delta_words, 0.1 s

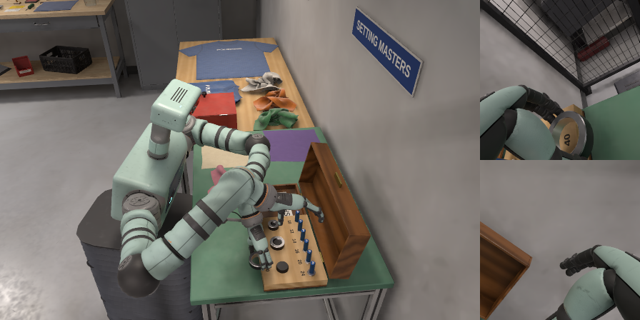R 134 683 661, 32 94 10, 94 -31 -10, 81, tips 13 -10 103, 18 89 104, 3 90 105. L 37 924 731, 0 100 0, -52 0 86, 52, tips 13 -6 105, 18 -71 105, 3 -70 105. Base. Camera 1847, -1 60 80, 100 2 0

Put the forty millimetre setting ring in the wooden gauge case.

R right 0t500500500i500500500m500500500 L right 28 up 1 near 2 ccw 4 close 15t501486499i500509499m500505499 B500500500
